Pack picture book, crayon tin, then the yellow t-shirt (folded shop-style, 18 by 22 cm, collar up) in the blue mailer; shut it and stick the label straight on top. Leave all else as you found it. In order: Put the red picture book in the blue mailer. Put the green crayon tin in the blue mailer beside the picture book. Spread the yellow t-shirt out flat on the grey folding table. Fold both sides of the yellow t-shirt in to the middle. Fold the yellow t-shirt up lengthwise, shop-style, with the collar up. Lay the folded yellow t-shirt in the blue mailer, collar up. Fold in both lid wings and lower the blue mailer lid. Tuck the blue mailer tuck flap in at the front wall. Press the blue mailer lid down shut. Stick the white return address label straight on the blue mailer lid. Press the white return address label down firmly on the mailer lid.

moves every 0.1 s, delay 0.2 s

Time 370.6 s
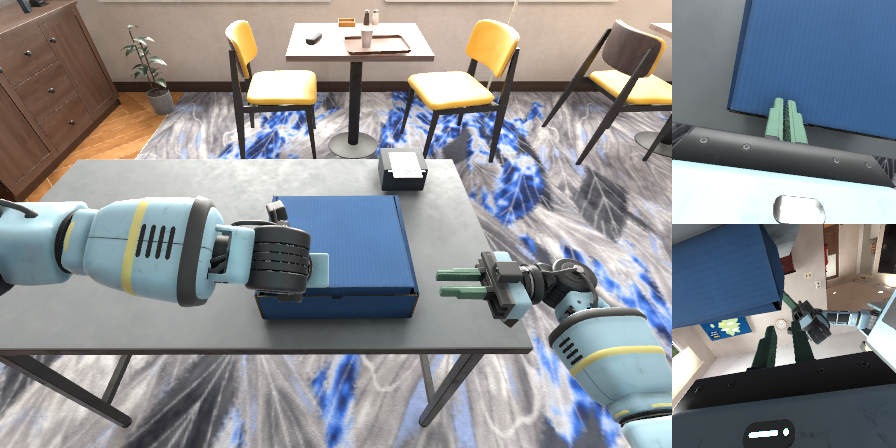C546 R544627333400500500500496400022e598619256 L483627339500586550600500500005e408564302 E500546

hold
hold
hold
L500502500
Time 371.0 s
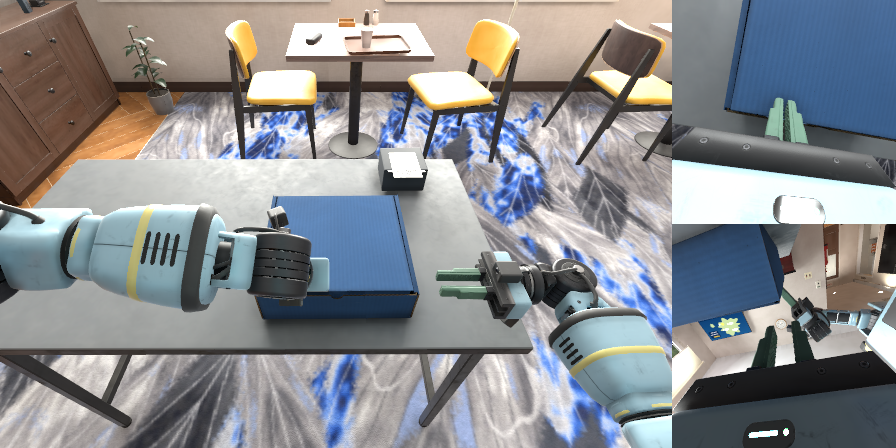C546 R544627333400500500500496400022e598619256 L483630339500586550600500500005e408565302 E500546

L500504500
L500505500
L500504500
hold
hold
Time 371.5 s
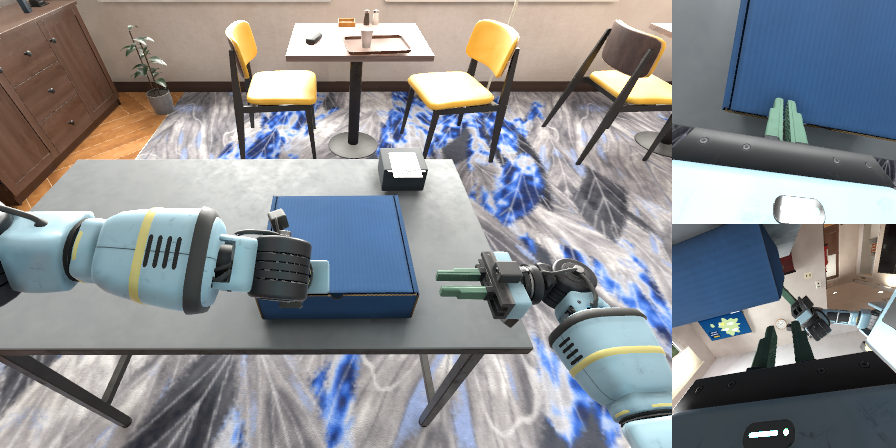C546 R544627333400500500500496400022e598619256 L483632339500586550600500500005e409566302 E500546

L500501500
hold
hold
L500501500
L500502500
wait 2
L500501500
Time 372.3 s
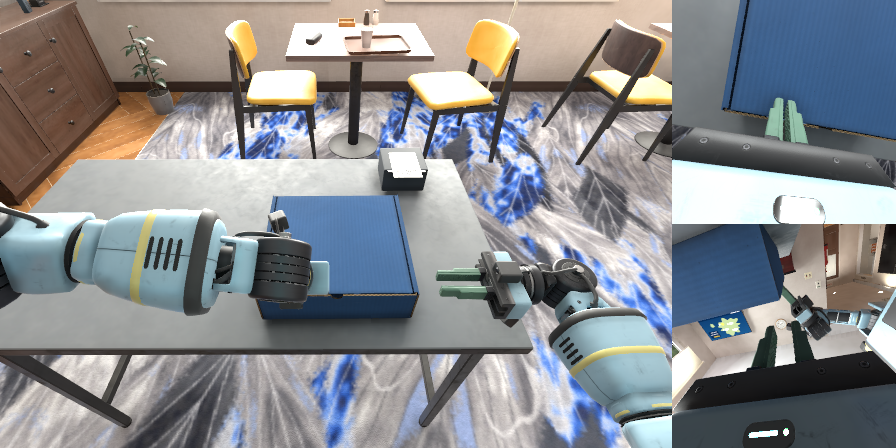C546 R544627333400500500500496400022e598619256 L483632339500586550600500500005e409567302 E500546

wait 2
R502499502498502502500 L500498500
R504499503494504503500 L500495500
R506498505491505505500 L499491501
R507497507489507506500 L499489500
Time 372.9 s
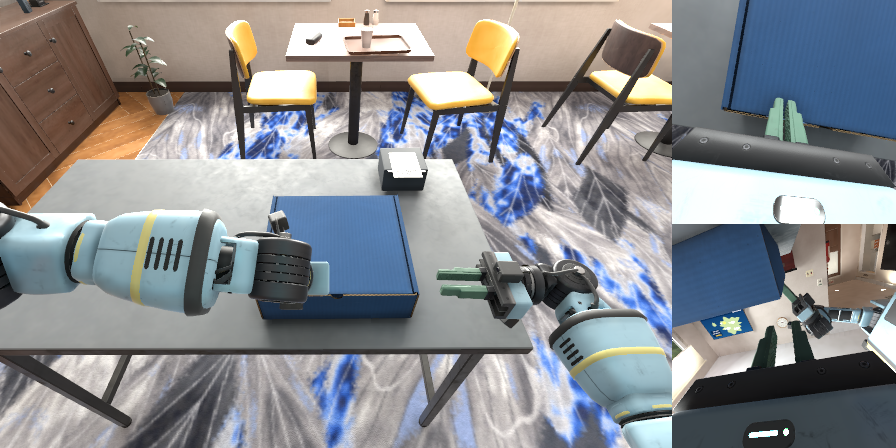C546 R545627333400498502498494400022e598619256 L483632339500587550600501500005e409567302 E500546

R508497509487508507500 L498489500499500499500
R509497509486509507500 L498490500
R509497510486509507500 L497491501499501499500
R509497511486509507503 L495491501498501498500
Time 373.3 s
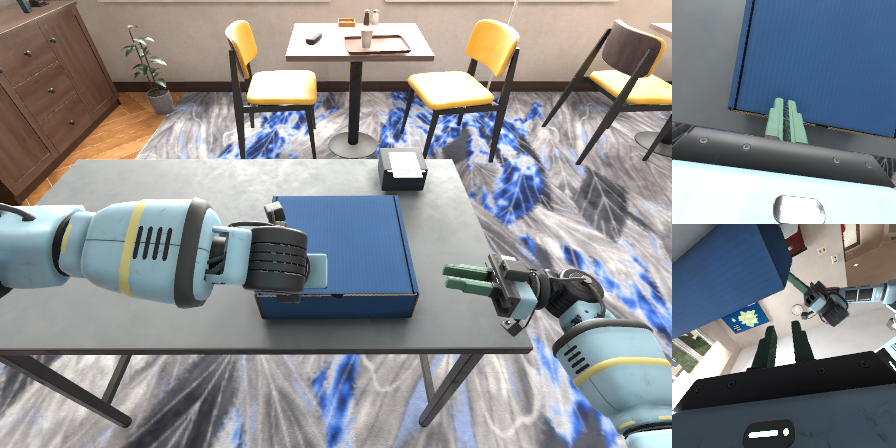C546 R548625337401491514489476404022e598620253 L483627339500587550600500500005e407565302 E500546

R508497511486510507500 L493491502498501498500
R507498511486510507500 L492492503498501498500e490491497
R506499512486509508500 L491493503498501498500
R505500513486509508500 L490493503498501498500
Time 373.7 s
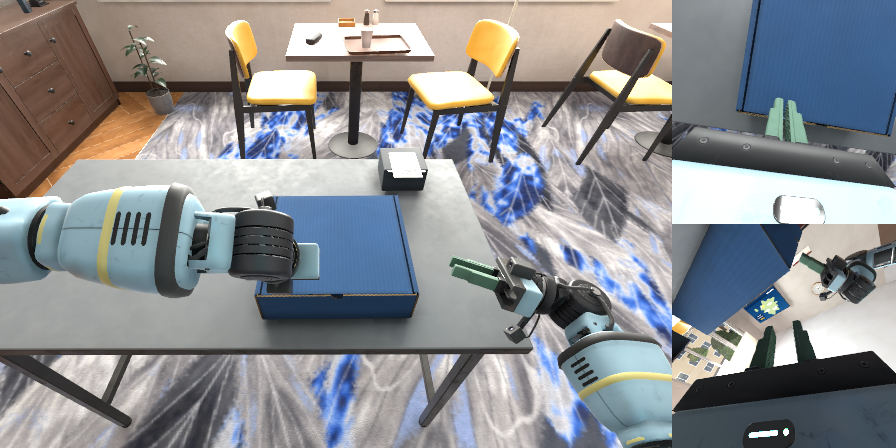C546 R552624341406486531479454414025e598622249 L480624340503588547600497498005e404562301 E500546

R504500513486509507500 L489493504498501498500
R504500513486509507500 L489494504498501498500
R504500514486510507500 L488494504498501498500
R504501515486510508500 L488494504498501499500
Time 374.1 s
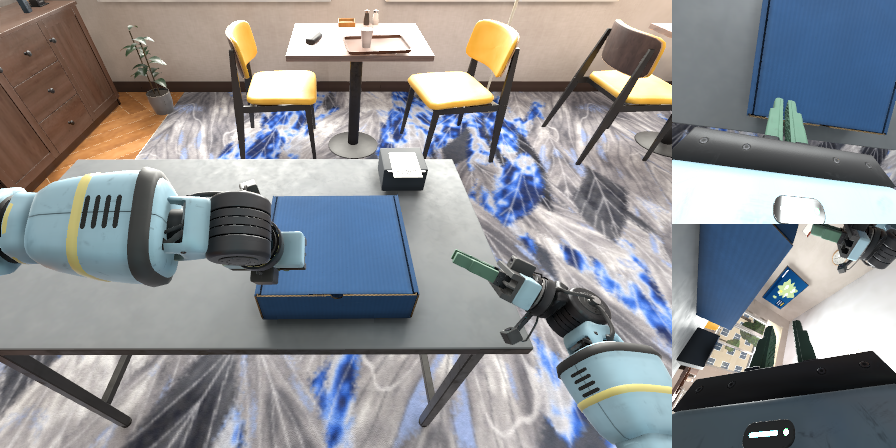C546 R554624347413484546474435429025e598623246 L476620341507589545600494497005e398559299 E500546

R504501515486509508500 L488494504498501499500
R504501515486509507500 L489495503498501498500
R504501515486509507500 L489495503497500498500
R504501516486509507500 L490495503498500498500
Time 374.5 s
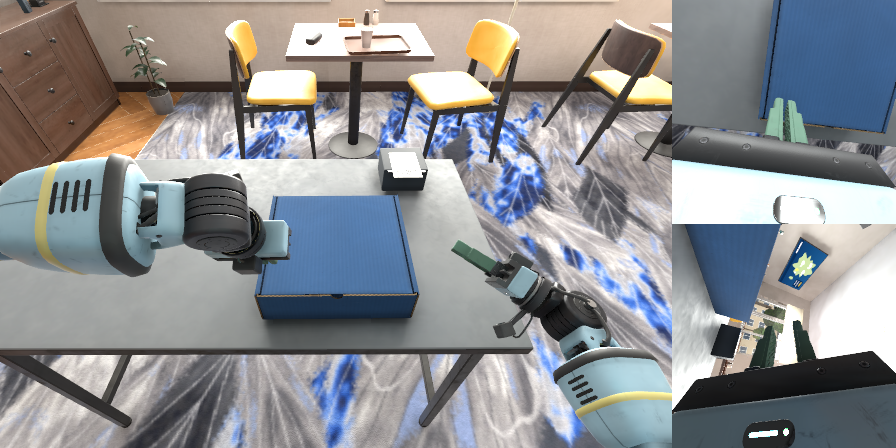C546 R555624353421486560474420446025e597624244 L471618343509590542600492496005e393558296 E500546

R504501517487510507500 L490495503498501498500
R504502517486510507500 L490496502497501498500
R503503517486509507500e507494506 L489496502498501498500
R503503518486509507500e510491509 L489495503498501497500
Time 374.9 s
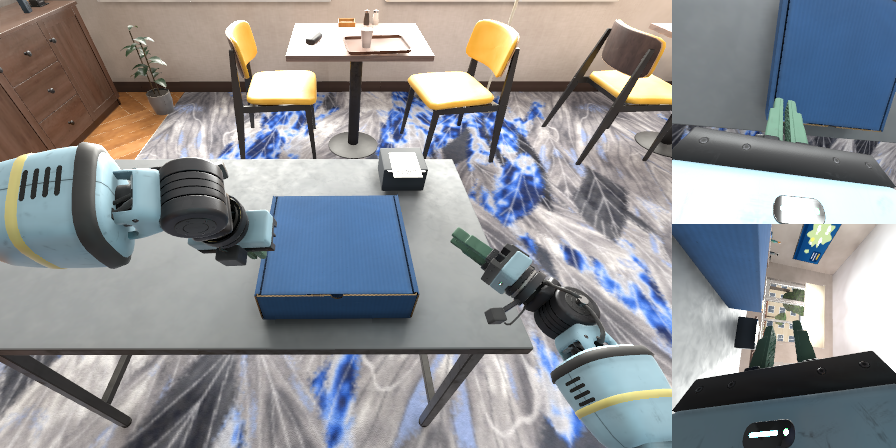C546 R557625361433493574477407471025e599623243 L466616344513592538599488495005e389557293 E500546

R503503518486509507500e515487512 L489496503497501497500
R503502519486509507500e522482516 L489497502
R502503518486508507500e526475521 L490497502498501498500
R501503517487508507500 L490497502498501498500
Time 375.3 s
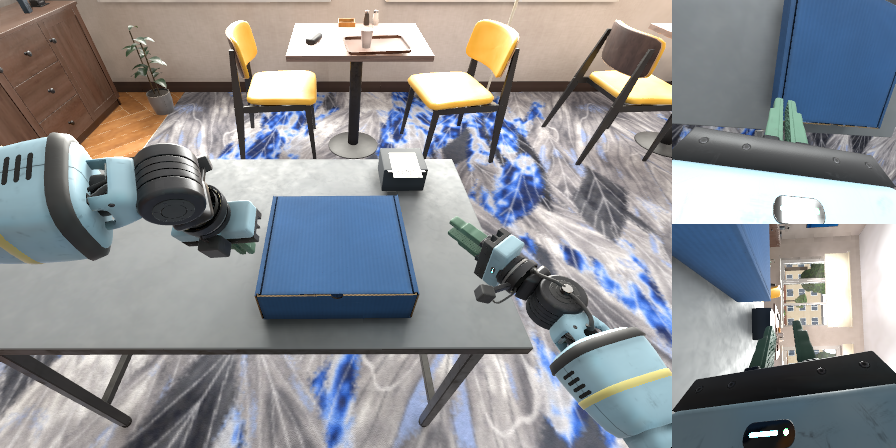C546 R558627369444504583485401494025e603619247 L461614346517592535599484494005e385556290 E500546

R501502516489508507500 L490497502498500498500
R502504513490507506500 L491499501498500499500
R503504511491505504500 L493499501498501499500
R503504509493504503500 L495499501
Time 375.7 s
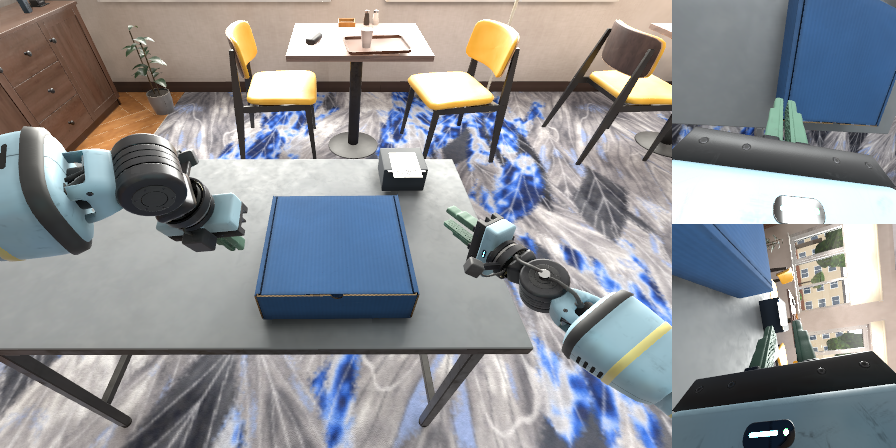C546 R559627376454514588495401513025e615606258 L457613346519593532598482494005e381556287 E500546

R501504505495503502500 L496499501
hold
R500500501
hold
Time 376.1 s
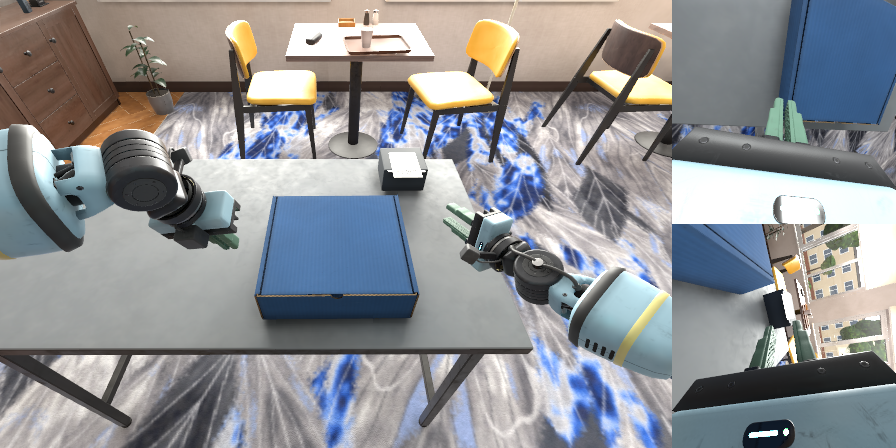C546 R560629379458520589500402522025e619594267 L455612346520593530598481493005e380555286 E500546

hold
B504500500
B515500500
B530500500
B544500500
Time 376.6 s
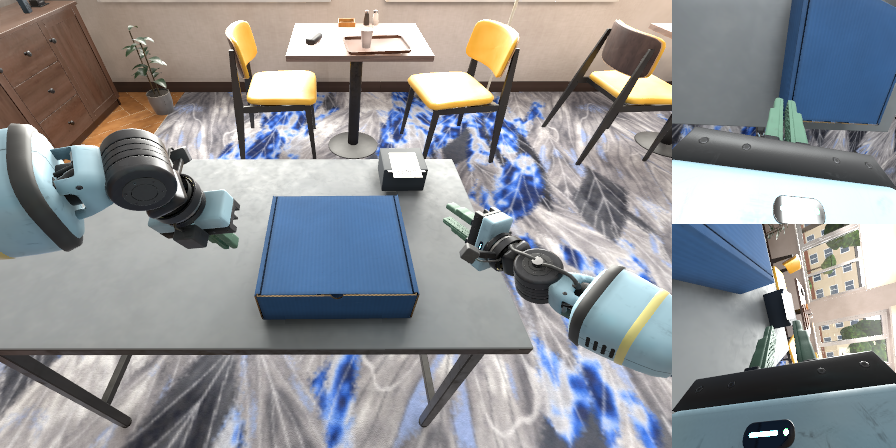C546 R560629379458520589500402522025e619594268 L455612347520593530598481493005e380555287 E500546

B551500500
B548500500
B537500500
B522500500
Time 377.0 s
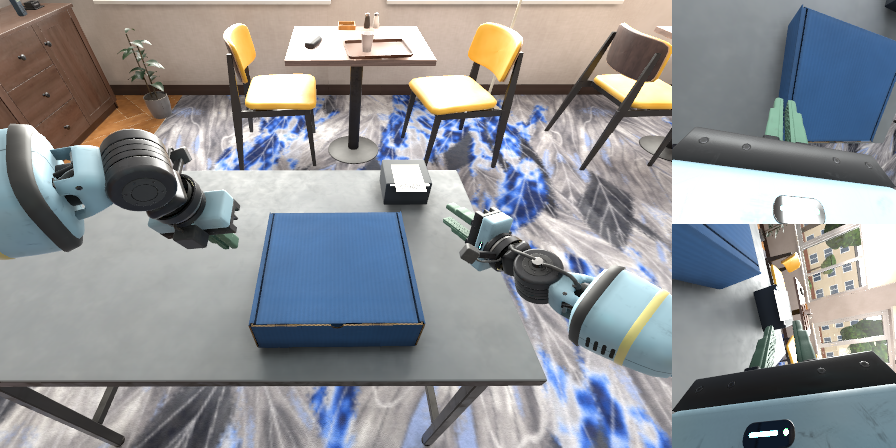C546 R560629379458520589500403522025e619594267 L455612346520593530598481493005e380555286 E500546

R500498496500500500500
R500497496
hold
hold
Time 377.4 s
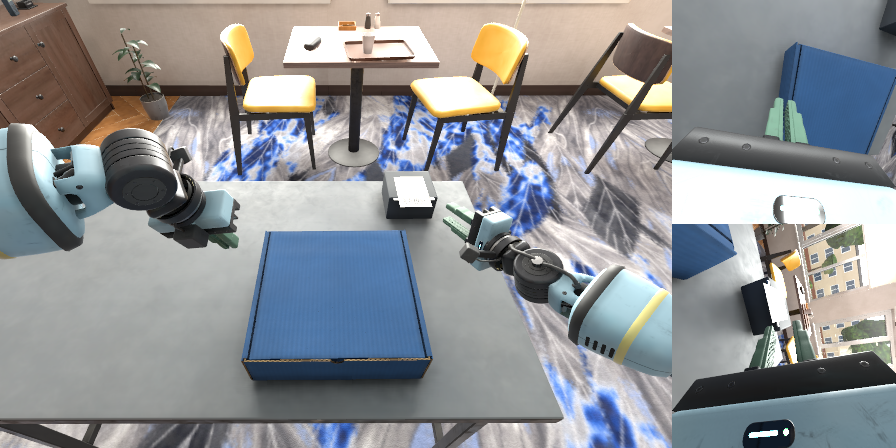C546 R560629379458521588500403523025e619594266 L455613346520593530598481493005e380555285 E500546

hold
L500501501
hold
hold
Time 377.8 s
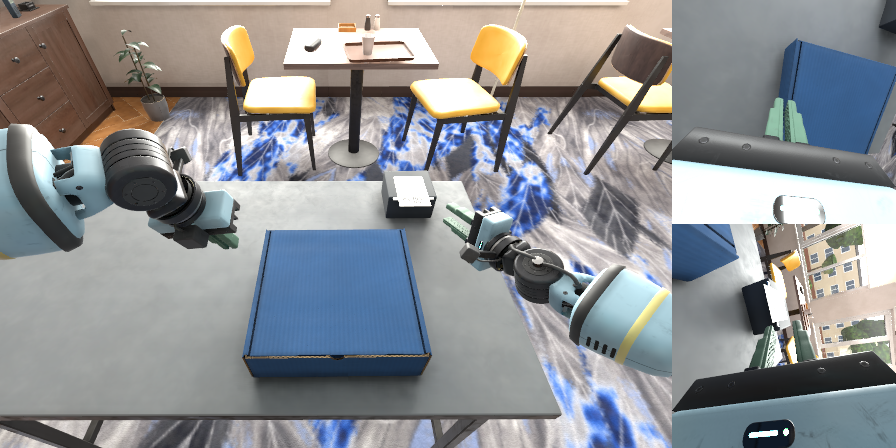C546 R560629379458520588500403523025e619593267 L455612346520593530598481493005e380555286 E500546

hold
hold
R497503502500501500500
R493506504500502499500
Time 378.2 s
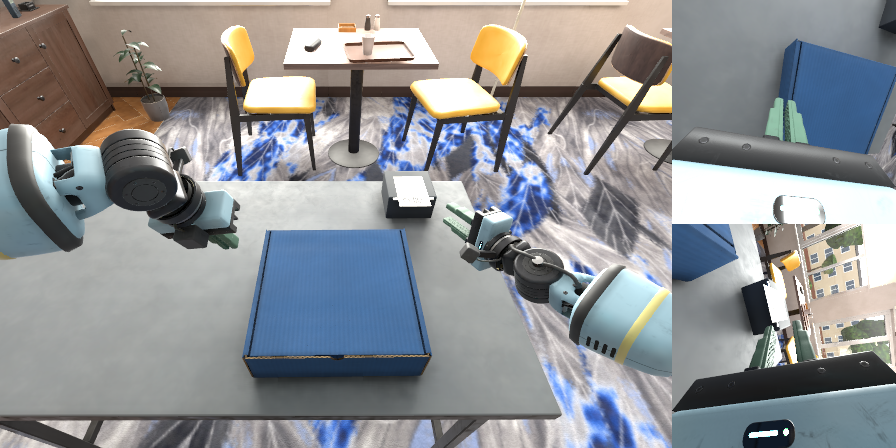C546 R560629379458520588500403522025e619593267 L455612346520593530598481493005e380555286 E500546

R489509507500503499500
R487511510500504499500
R487512513500505499500
R487511514500505499500
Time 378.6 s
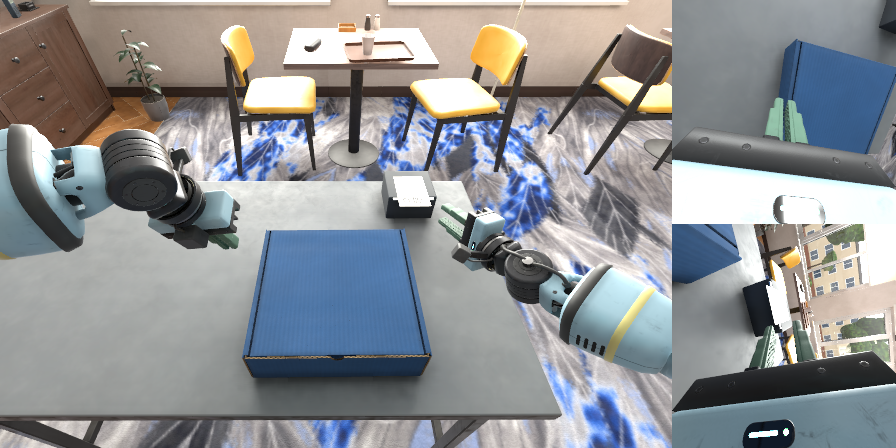C546 R557631381461521590500403522025e617594270 L455612346520593530598481493005e380555286 E500546

R487511515499505499500
R489510517500506499500
R491508517500505499500
R493507515500504499500
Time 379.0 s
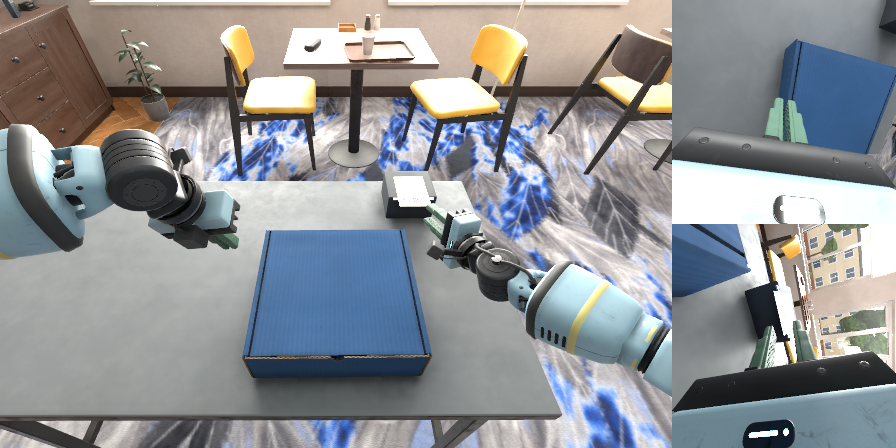C546 R551636387467521592500403523025e608597276 L455612346520593530598481493005e380555286 E500546

R496503512500503499500
R497502509
R499501505500501500500
hold
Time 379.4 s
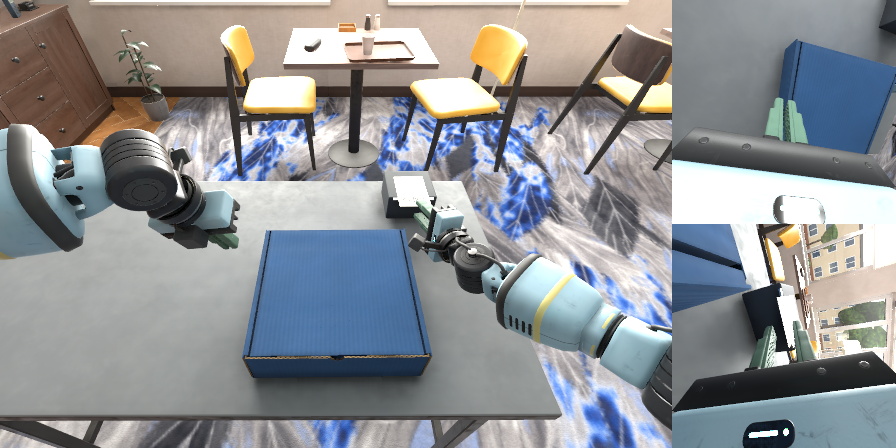C546 R548639393473521594500402522025e600600280 L455612346520593530598481493005e380555286 E500546

hold
hold
hold
R499500504
R498501509500500500493
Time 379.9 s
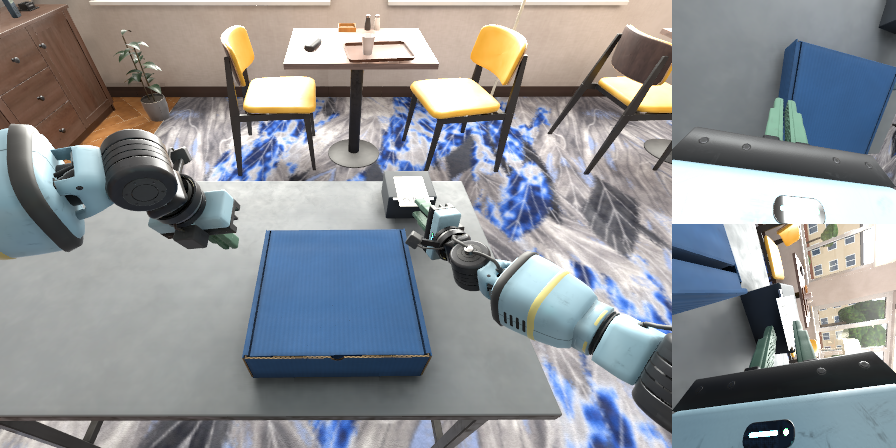C546 R548639395474521594500403522025e598600281 L455612346520593530598481493005e380555286 E500546

R498501513
R499501513
R499500508
hold
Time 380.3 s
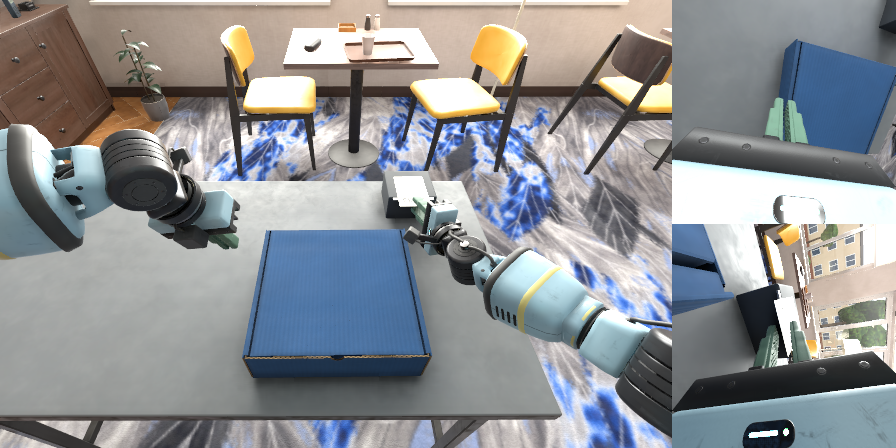C546 R547639399474521594500402522018e595600283 L455612346520593530598481493005e380555286 E500546

R500500500
R500500500500500500482
hold
hold
hold
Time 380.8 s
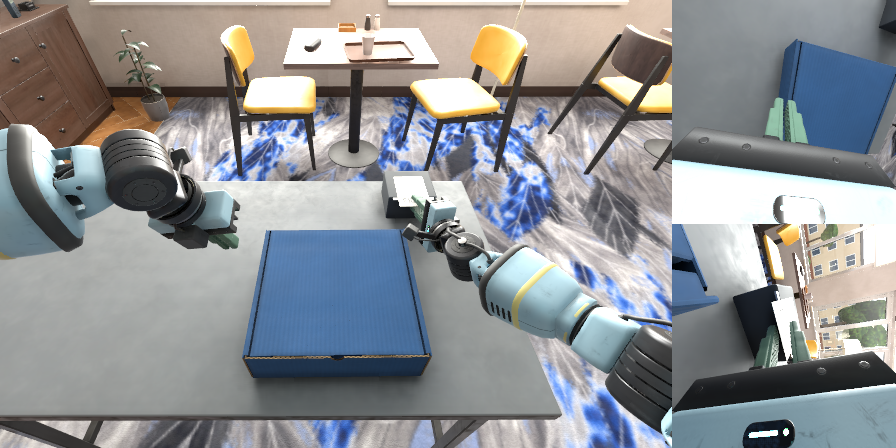C546 R547639400474522594500403522010e593600284 L455612346520593530598481493005e380555286 E500546

hold
hold
hold
R500502500
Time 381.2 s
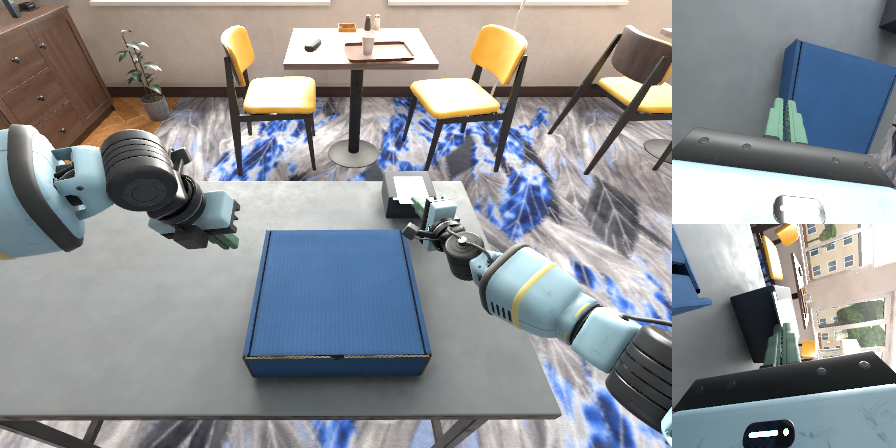C546 R547639401474521594500402521000e593600284 L455612347520593530598481493005e380556286 E500546

R500500500
R500497501
R500495501499500500500
R500492502
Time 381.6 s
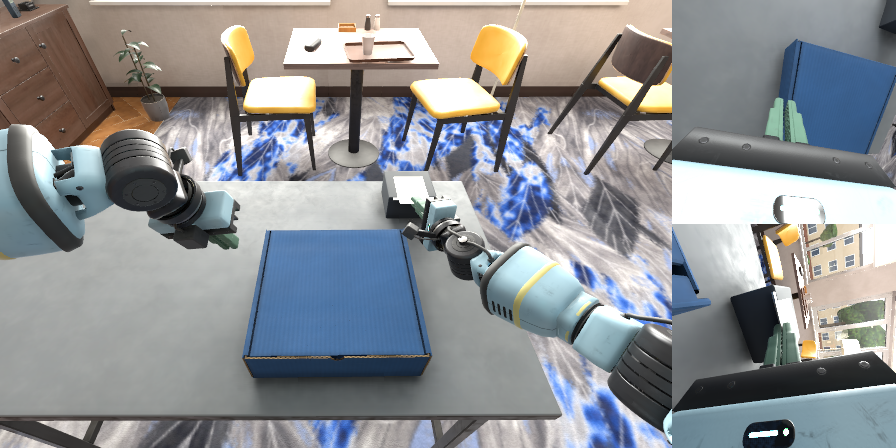C546 R547638401474521594500402522000e593600284 L455612346520593530598481493005e380555286 E500546

R500492502
R500492502
R500492501e505490505
R500492501e505490504
